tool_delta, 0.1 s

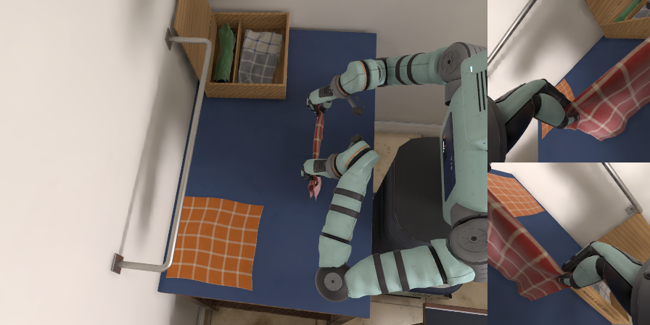R 108 1182 643, -5 100 -3, -99 -5 12, 0, tips 12 30 105, 21 38 104, 5 41 106. L 83 1181 446, -4 100 4, 99 5 -12, 0, tips 12 -29 104, 15 -40 104, 3 -39 105. Base. Camera 1364, -8 92 38, 100 9 0

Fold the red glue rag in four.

R498498501502500500500t503516495i496493496m500494497 L502502501499500500500t502488496i501510495m501503498 B500500500
